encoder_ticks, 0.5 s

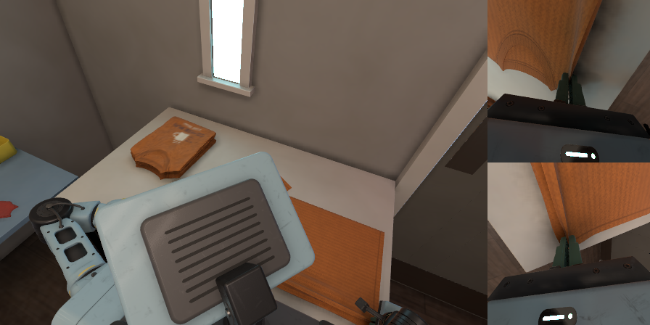R joints 135 84 -115 143 -117 72 -26, 391 -331 32, 34 0 -94, 94 0 34, 4. L joints 108 77 -86 144 63 -79 -21, 393 292 32, 33 -2 -95, -95 1 -33, 4. Torso joints 322. Base. Camera 14 -27 887, 67 26 -70, 41 -91 5
3587,2999,745,3679,720,2870,1754,4,3278,2919,1075,3689,2761,1147,1814,4,322,0,0,2048

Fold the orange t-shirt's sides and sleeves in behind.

3582,3004,742,3683,711,2867,1756,14,3277,2915,1074,3692,2752,1140,1825,14,322,0,0,2048
